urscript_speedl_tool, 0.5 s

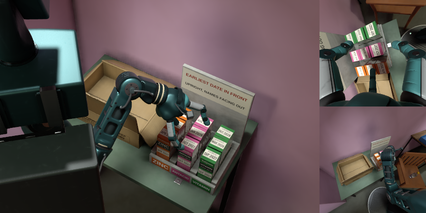R 110 992 769, 45 89 -8, -89 44 -16, 103, tips 0 -60 153, 51 30 153, -51 30 153. Camera 2002, 2 76 65, 100 -3 0

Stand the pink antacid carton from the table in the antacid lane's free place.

speedl(in_tool([0.013, -0.001, -0.054, 0.55, 0.41, -0.34]), a=5)
rq_move(0)
set_thumb([0.000, -0.033, 0.001])
set_index([0.030, 0.017, -0.001])
set_middle([-0.031, 0.017, -0.001])
